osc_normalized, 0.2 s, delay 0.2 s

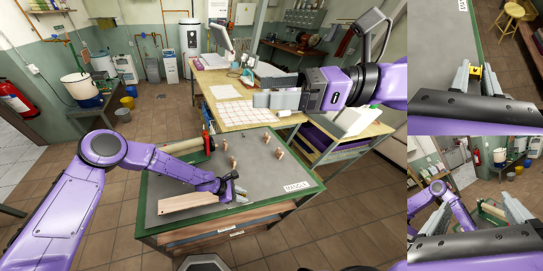R 401 -150 1369, 46 85 -25, 87 -48 -5, 94. L 367 -193 902, -8 -81 -58, -100 10 0, 26. Base. Camera 133 -6 1499, 72 -4 -69, -6 -100 0

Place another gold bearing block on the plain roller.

[0.000, 0.000, 0.000, 0.000, 0.000, 0.000, -1.00, 0.190, 0.143, 0.175, 0.012, 0.000, 0.231, 0.99, 0.000, 0.000, 0.000]
